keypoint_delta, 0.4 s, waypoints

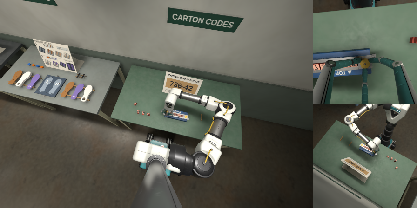R 105 1057 343, 0 100 0, -66 0 75, 26, tips 0 -19 200, 17 10 200, -17 10 199. Base. Camera 1122, 0 93 38, 100 0 0

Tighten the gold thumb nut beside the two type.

R500501501469500505530500491t500514495i483490494m516490493 B500500500
